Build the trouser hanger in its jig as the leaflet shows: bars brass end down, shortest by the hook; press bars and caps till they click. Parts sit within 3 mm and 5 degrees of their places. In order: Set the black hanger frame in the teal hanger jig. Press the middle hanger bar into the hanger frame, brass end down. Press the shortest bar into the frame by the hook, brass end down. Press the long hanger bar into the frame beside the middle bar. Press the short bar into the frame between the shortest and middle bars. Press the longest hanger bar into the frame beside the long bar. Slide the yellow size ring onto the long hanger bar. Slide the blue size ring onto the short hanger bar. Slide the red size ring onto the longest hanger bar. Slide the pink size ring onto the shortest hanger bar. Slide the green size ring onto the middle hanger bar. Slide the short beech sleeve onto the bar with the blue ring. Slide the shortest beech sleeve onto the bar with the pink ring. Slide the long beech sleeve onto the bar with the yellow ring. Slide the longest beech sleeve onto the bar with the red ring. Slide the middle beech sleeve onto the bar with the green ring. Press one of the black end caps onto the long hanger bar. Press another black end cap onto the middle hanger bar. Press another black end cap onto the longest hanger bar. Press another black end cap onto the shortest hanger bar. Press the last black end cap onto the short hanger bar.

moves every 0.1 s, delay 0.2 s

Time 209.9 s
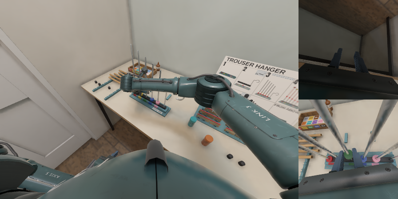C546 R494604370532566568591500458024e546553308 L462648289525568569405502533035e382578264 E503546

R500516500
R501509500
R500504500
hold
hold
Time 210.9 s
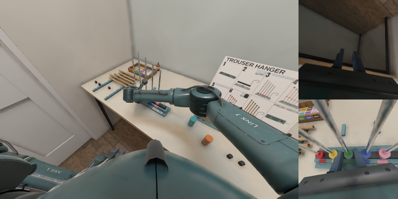C546 R493617370531566568591500458035e543560306 L462643294521568570403503526021e382577266 E503546

R491481473499499500500 L501464534497484498500
R499468469500497500500 L501464533497484498500
R512461470500496500500 L502464533497484498500e515491528
R522457475500495500500 L502465534497484499500
R526457478500495500500 L501465533497484499500
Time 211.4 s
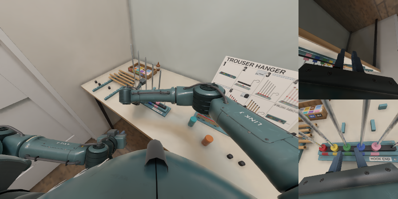C546 R492610361530567568592500460035e547557307 L462625311504572569400507498020e386575275 E503546

R527457479500496500500e537473502 L501468530497485498500
R528456479499496499500e537474499 L501471526498487498500
R528456479499495499500e536467497 L501483516
R528456479500495500500e535452493 L500494506500497500500
R528457479500495500500e535450489
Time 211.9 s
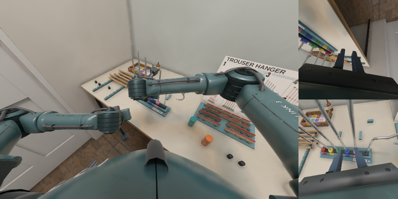C546 R504588349523567571595501468035e566546309 L462609327488576564405510471020e394570288 E503546

R529456479500495499500e534454484 L500499500500500500500
R531457482500495499500e535460480
R534461485499495500500e542470475
R539467495499495500500
R543475505500495500500
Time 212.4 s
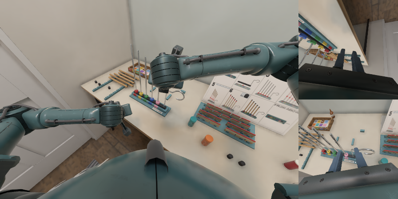C546 R519566339517566573597500477035e585523303 L463606328487576564405510469020e395569289 E503546

R542492519500495500500
R537508531500495500500
R531522538500496499500e524525486
R524527540500495499500
R520531541500495500500
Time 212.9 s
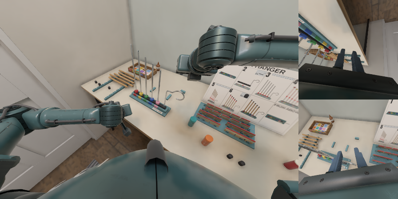C546 R539558345509567574599501487035e607523290 L463606328487576564405510469020e395569289 E503546

R518532541500495500500
R517533540500495500500
R516533540501495500500
R515531538501495500500
R513527533500495500500
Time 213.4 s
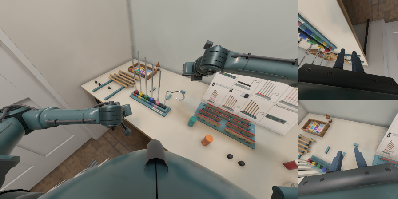C546 R550573366504567574600500495035e612534287 L463606328487576564405510469020e395569289 E503546

R508516520
R502506508
hold
hold
hold
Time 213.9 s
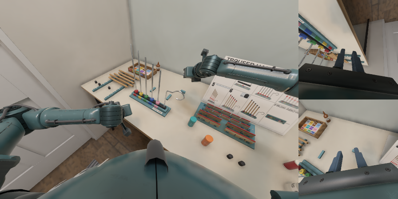C546 R555584379499567574600500501035e611539289 L463606328487576564405509469020e395569289 E503546

hold
hold
R499500500 L499501501
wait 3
B501501499
B502504497
L500500500 B503507493
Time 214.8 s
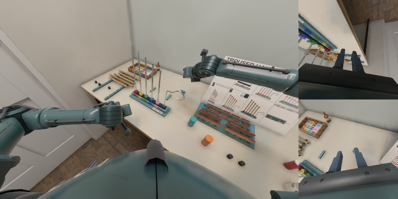C546 R555584379499567574600500501035e611539289 L462607329487576564405510469020e395569289 E503546

B503511488
B505515484
B506519480
R499500501 B508523477
B509526474
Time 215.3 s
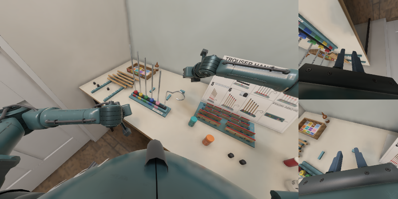C546 R554584379499567574600500501035e611539289 L462607329487576564405509469020e395569289 E503546

B510529471
B510531468
B511534465
B513536463
B514537461
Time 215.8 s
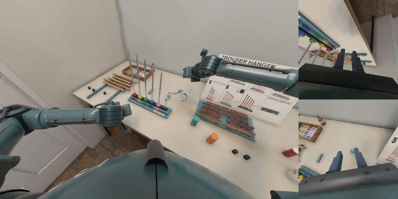C546 R554584379499567574600500501035e611539289 L462607329487576564405509469020e395569289 E503546

B514538461
B514539460
B514540458
B514539458
B514540458
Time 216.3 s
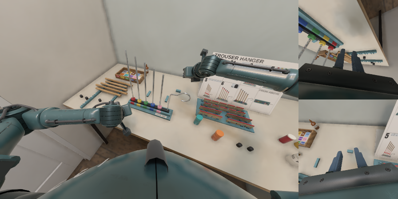C546 R554584379499567574600500501035e611539289 L462607329487576564405509469020e395569289 E503546

B514539460
B513538461
B513537462
B512535464
B512533466
